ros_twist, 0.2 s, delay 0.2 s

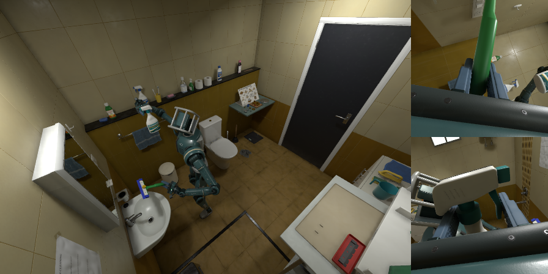R 320 -149 710, -27 96 -1, 96 27 0, 63. L 381 188 166, 72 -63 29, -47 -14 87, 23. Base. Camera 213 1084 1374, -23 -72 -66, -93 36 -7

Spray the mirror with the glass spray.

right_twist: {linear: {x: 0.000, y: 0.000, z: 0.000}, angular: {x: 0.00, y: 0.00, z: 0.00}}
right_gripper: {position: 0.060}
left_twist: {linear: {x: 0.000, y: 0.000, z: 0.000}, angular: {x: 0.00, y: 0.00, z: 0.00}}
left_gripper: {position: 0.001}
cmd_vel: {linear: {x: 0.083, y: 0.077}, angular: {z: 0.38}}
